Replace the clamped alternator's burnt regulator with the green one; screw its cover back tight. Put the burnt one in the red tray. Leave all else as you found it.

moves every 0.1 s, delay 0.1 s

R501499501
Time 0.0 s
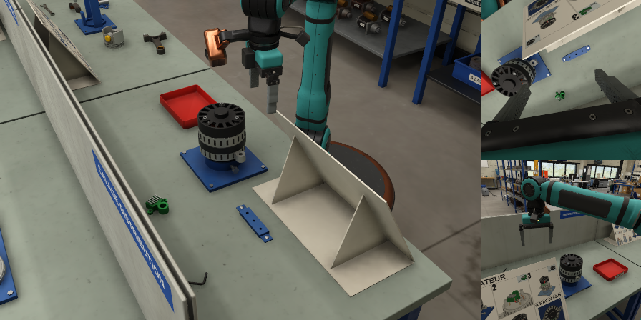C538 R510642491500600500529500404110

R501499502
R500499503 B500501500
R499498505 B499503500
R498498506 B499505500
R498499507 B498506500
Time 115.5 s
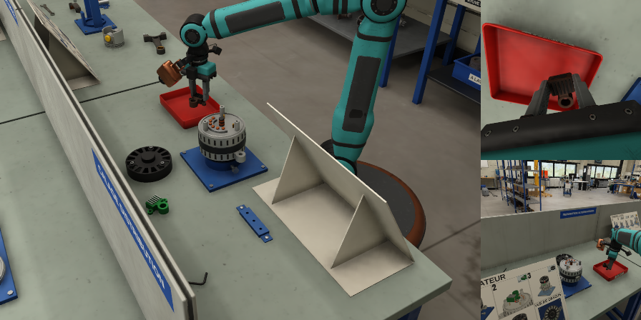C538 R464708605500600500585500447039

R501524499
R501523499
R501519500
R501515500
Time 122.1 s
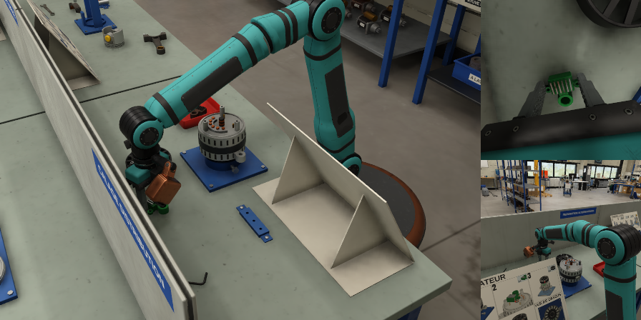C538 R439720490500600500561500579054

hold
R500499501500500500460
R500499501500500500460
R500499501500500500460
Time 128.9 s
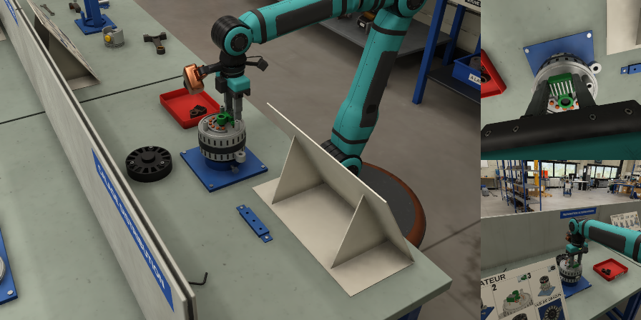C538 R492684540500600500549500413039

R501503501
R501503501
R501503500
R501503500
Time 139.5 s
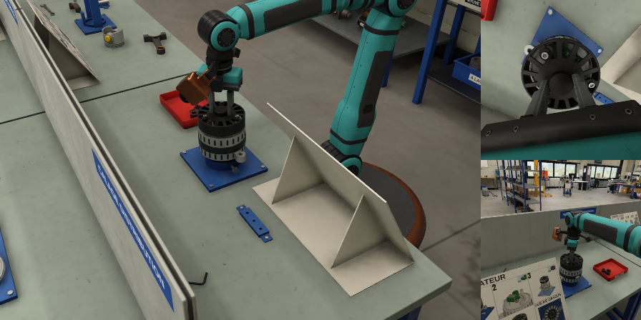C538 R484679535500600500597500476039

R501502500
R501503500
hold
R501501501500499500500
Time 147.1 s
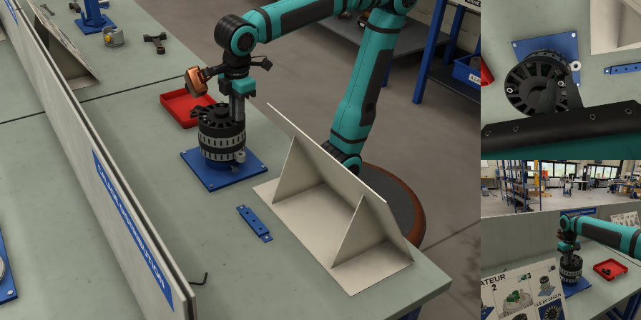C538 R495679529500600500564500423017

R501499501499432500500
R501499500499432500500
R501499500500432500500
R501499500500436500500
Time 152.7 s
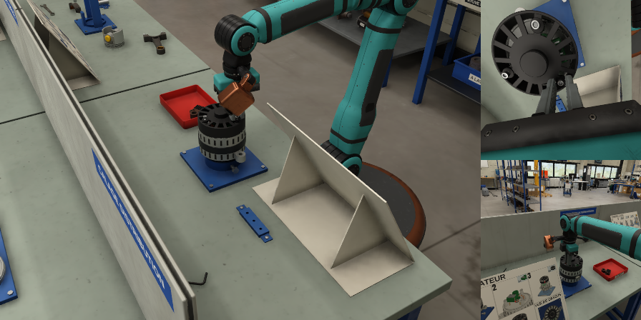C538 R495679529500600500591500541015

R501499501500544500500
R501499501500562500500
R501499501500568500500
R501499501500568500500
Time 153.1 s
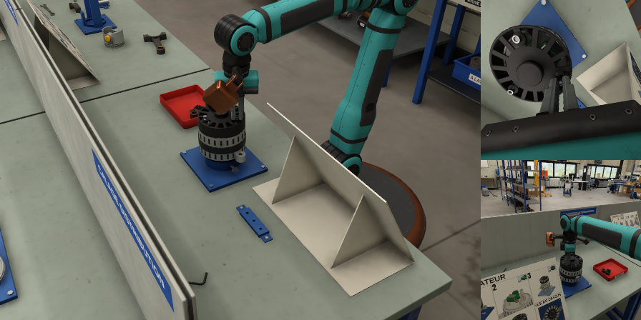C538 R495679529500600499600500492008

R501499501501568500500
R501499501501568500500
R501499501501568500500
R501499501501568500500
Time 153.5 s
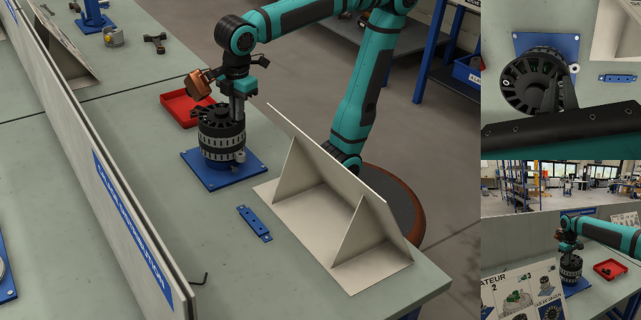C538 R495679529500600499562499422008

R501499501501568500500
R501499501501568500500
R501499501501568500500
R501499501501568500500
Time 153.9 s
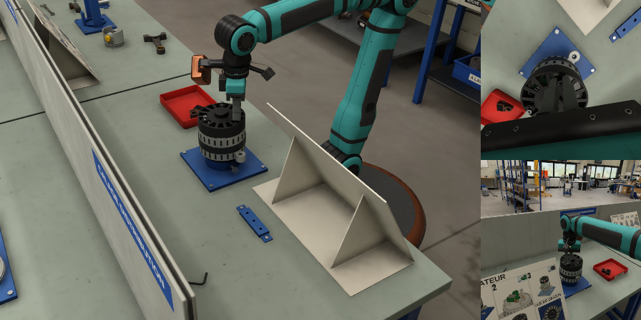C538 R495679529500600499485499401008

R501499501501568500500
R501499501501568500500
R501499501501568499500
R501499501500568499500
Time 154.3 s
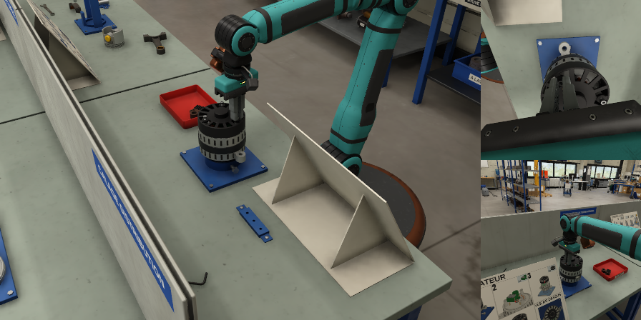C538 R495679529499600500417499444008

R501499501500568499500
R501499500500568500500
R501499500500568500500
R501499500500564500500
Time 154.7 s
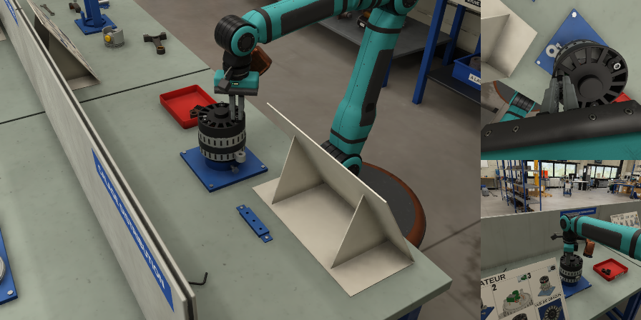C538 R495679529500600500403500523008

R501499500500545499500
hold
hold
hold
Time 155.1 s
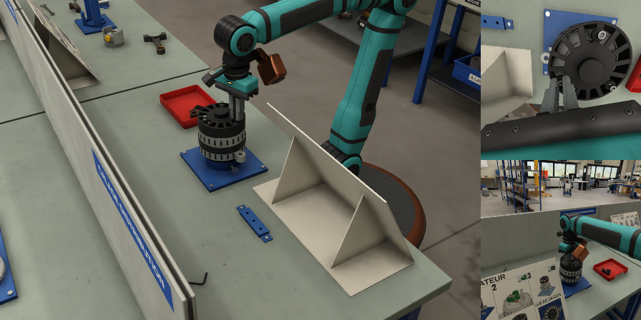C538 R495679529501600501425500566008

hold
R501499501500478500510
R501499501499455500509
R501499501499437500500
R501499500499432500500
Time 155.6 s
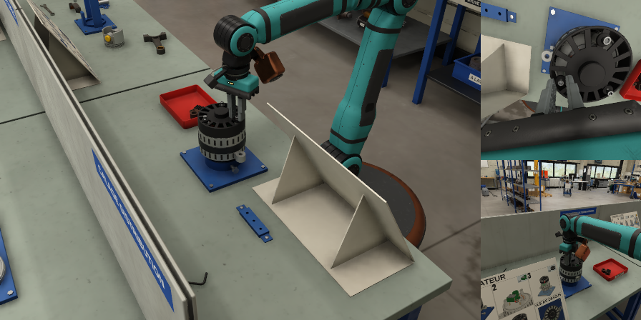C538 R495679529501600501413500549017

R501499500500432501500
R501499500500432501500
R501499500500432501500
R501499500500432500500
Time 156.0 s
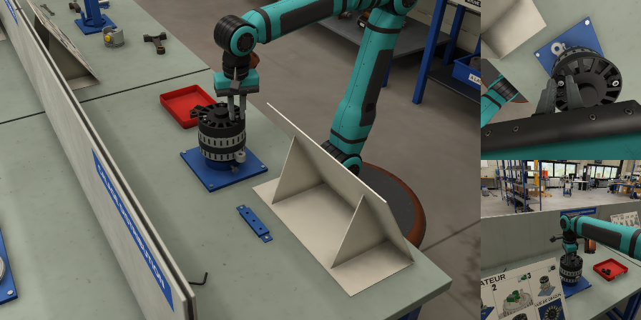C538 R495679529500600500405500470017

R500499501500432500500
R500499501500432500500
R501499501499432501500
R501499500499432501500
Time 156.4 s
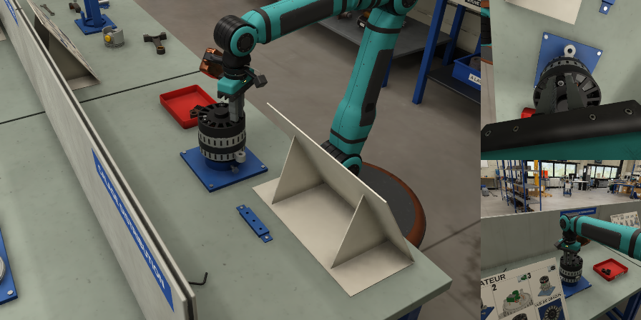C538 R495679529500600501457501410017

R501499500499432500500
R501499500500432500500
R501499501500432500500
R501499501499432500500
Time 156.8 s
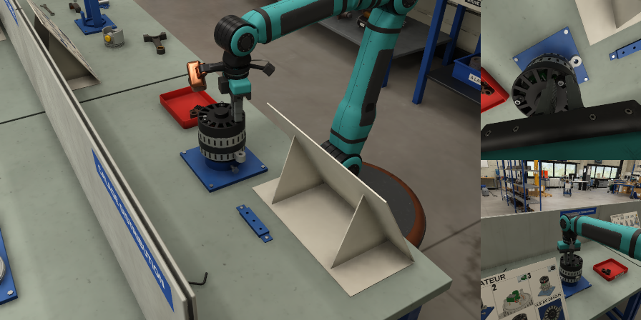C538 R495679529500600500537500407017

R501499501499432500500
R501499500499432500500
R501499500499432500500
R501499500500432500500
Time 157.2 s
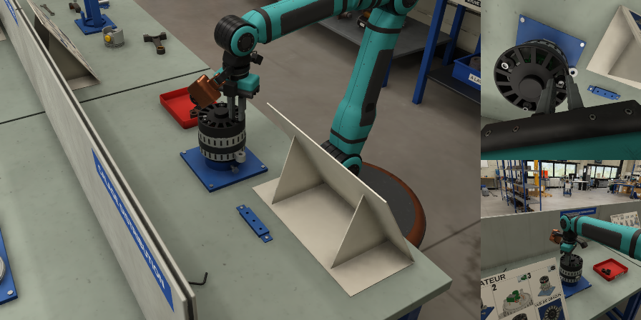C538 R495679529500600500593500464017

R501499501500436500500
R501499501500455500500
R501499501500481500483
R501499500500516500500
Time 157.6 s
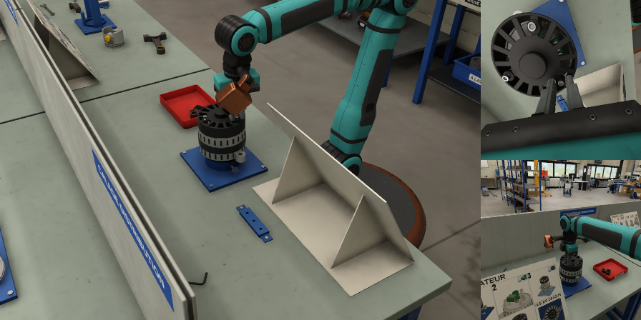C538 R495679529500600500592500538017

R501499500500544500500
R501499500500562500500
R501499500500567500500
R501499500500568500500
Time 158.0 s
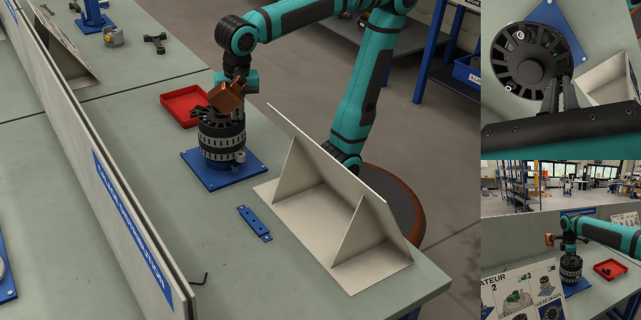C538 R495679529500600500600500503008

R501499500500568500500
R501499500500568500500
R500499500500568501500
R500499500500568501500
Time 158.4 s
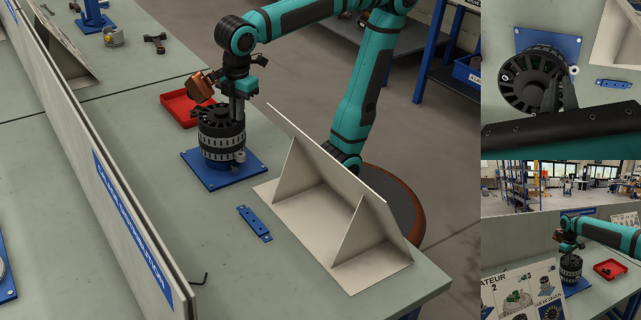C538 R495679529500600500570500429008

R500499501500568501500
R500499501501568500500
R500499501501568500500
R501499501501568500500
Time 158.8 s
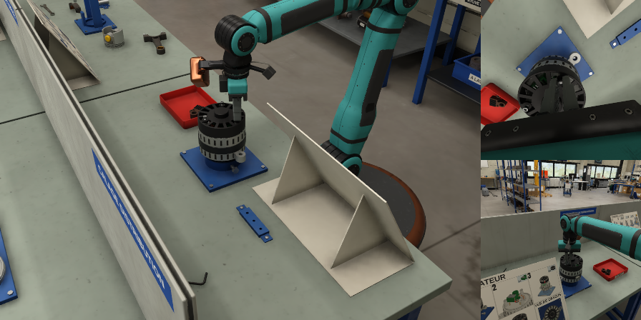C538 R495679529500600500495500400008

R501499501501568500500
R501499501501568500500
R501499501501568500500
R501499501501568500500
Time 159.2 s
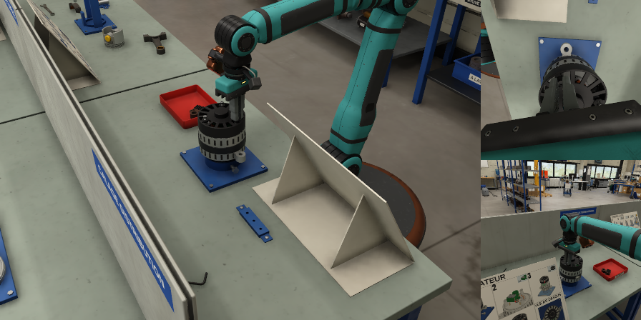C538 R495679529500600500423500436008

R501499501500568500500
R501499501500568500500
R501499501500568500500
R501499501500564499500
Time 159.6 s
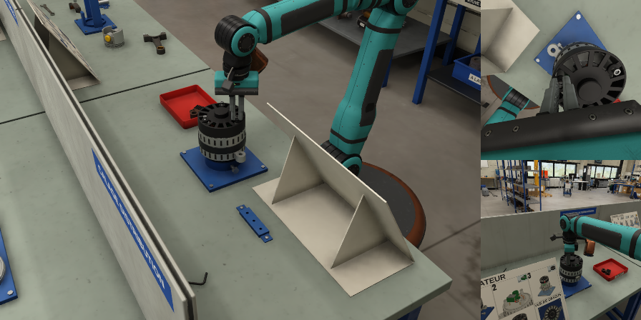C538 R495680529500600500401500512008

R501499501500545499500
R501499501500523499500
hold
hold
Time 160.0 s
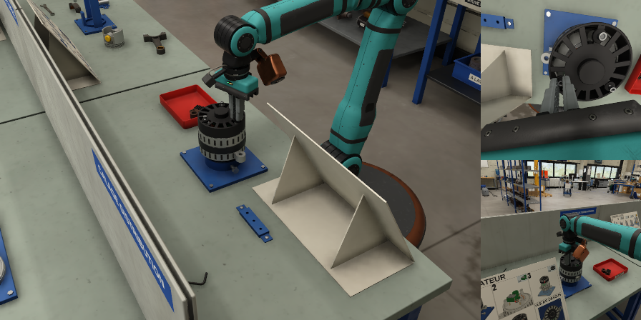C538 R495680529500600500425500566008

hold
R501499501500477500510
R501499501500454500509
R501499501500436500500
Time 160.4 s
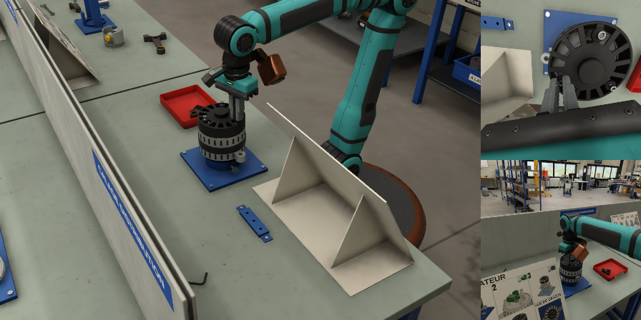C538 R495680529501600500423500563012

R501499500500432500500
R501499500500432500500
R501499500499432500500
R501499501499432500500
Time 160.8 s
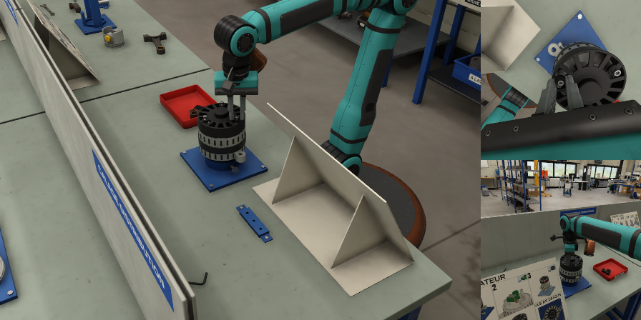C538 R495680529500600501401501490017

R501499501499432501500
R501499500500432501500
R501499500500432501500
R501499500500432500500
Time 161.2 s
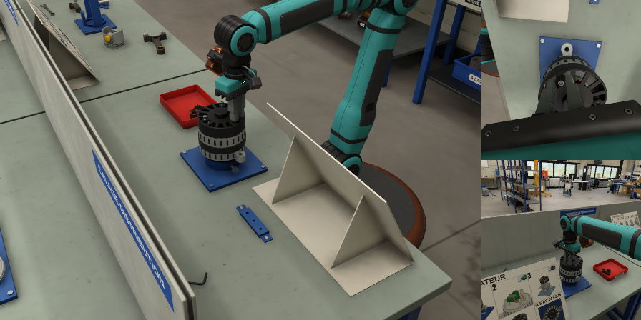C538 R495680529500600500440500420017

R501499501500432500500
R501499501499432500500
R501499501499432500500
R501499500499432500500
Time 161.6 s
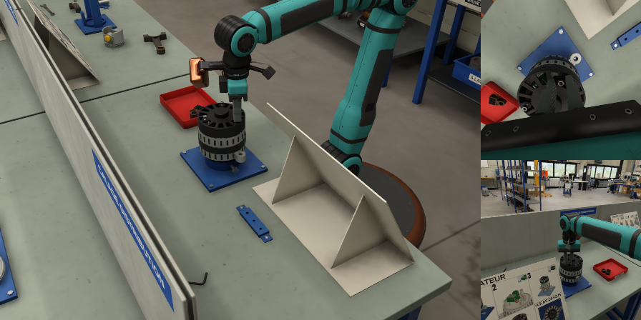C538 R495680529500600501518501402017

R501499500499432501500
R500499500499432501500
R501499501499432500500
R501499501500432500500
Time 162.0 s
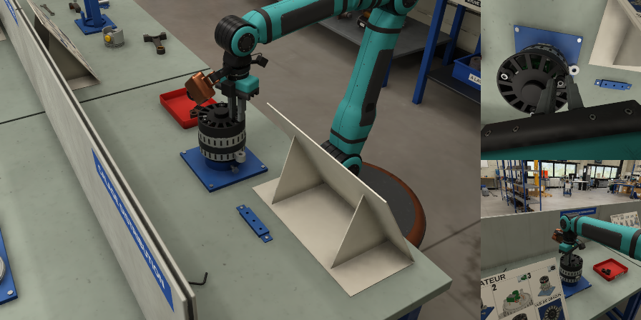C538 R495680529500600500584500446017

R501499500500432500500
R501499500500436500500
R501499500500455500500
R501499501500481500483
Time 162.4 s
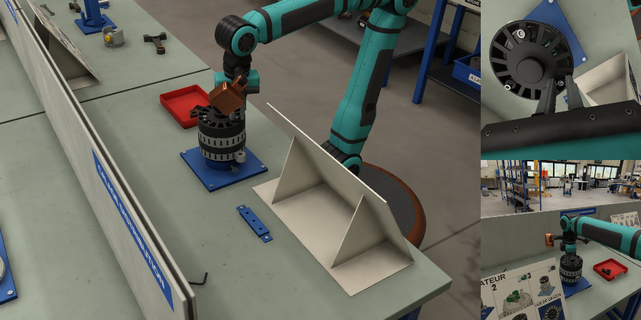C538 R495680529500600500597500524017

R501499501500516500500
R500499501500544499500
R501499501500562499500
R501499501500568500500
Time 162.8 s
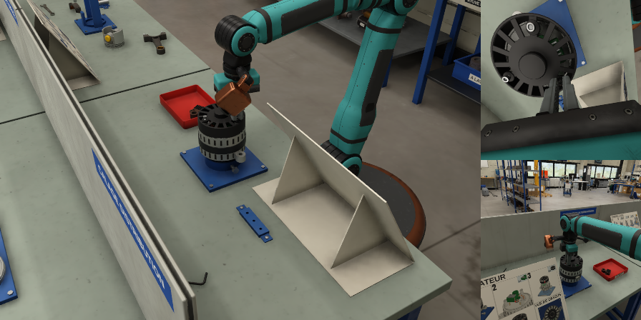C538 R495680529500600500597500523008

R501499501500569501500
R501499501500568501500
R501499501501568500500
R501499501501568500500
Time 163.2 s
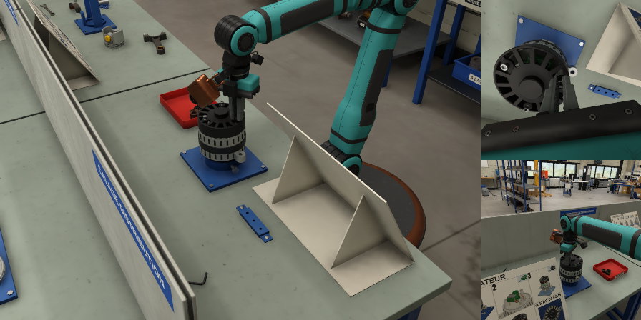C538 R495680529500600499583500444008

R501499501501568500500
R501499501501568500500
R501499501501568500500
R501499501501568500500
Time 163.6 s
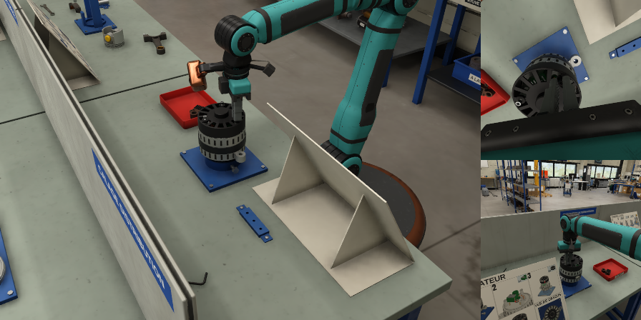C538 R495680529500600500515500401008

R501499501501567500500
R501499501501567500500
R501499501500568500500
R501499501500568500500
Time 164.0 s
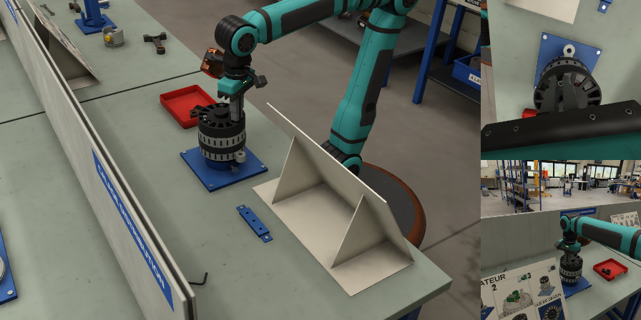C538 R495680529499600500438500421008

R501499501500568499500
R501499500500568499500
R501499500500568499500
R501499500500568499500
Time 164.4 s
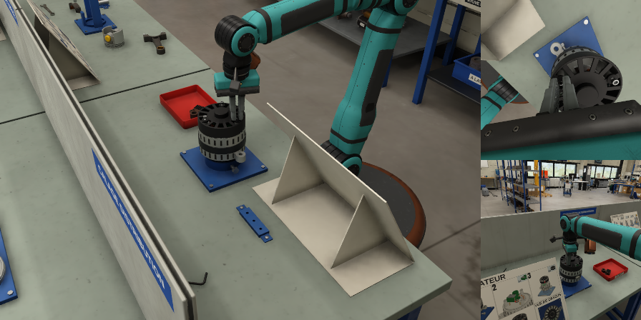C538 R495680529500600500400500492008

R501499500500564499500
R501499500500545500500
R501499500500523500500
hold
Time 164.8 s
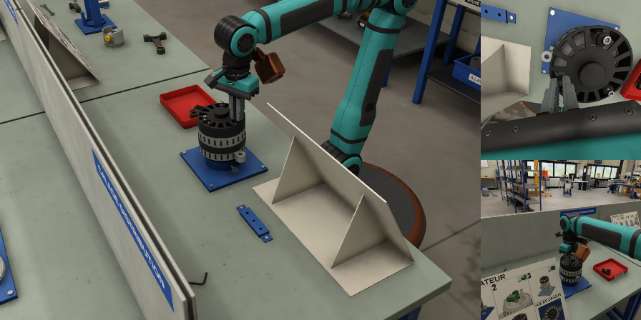C538 R495680529500600500422500562008

hold
hold
R501499501500477500510
R501499501500455500509
